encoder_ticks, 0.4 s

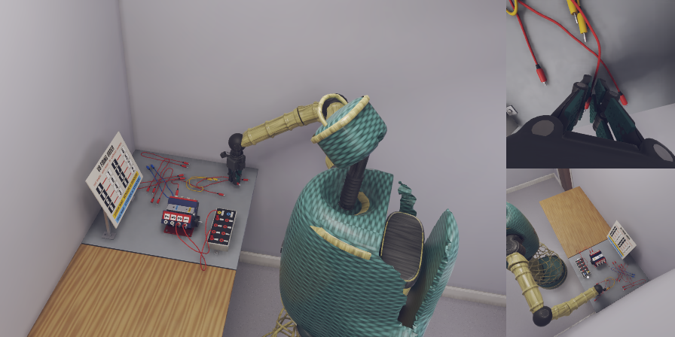R joints 92 78 55 95 88 56 41, 605 -639 46, 1 1 -100, -40 -92 -1, 9. Torso joints 809. Base. Camera 56 934 1534, 21 -73 -65, -94 -34 8
3097,2935,2672,3126,3045,2691,2513,9,809,0,0,2048

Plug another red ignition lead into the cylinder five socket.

3177,2923,2701,3093,3086,2797,2462,0,807,0,0,2048
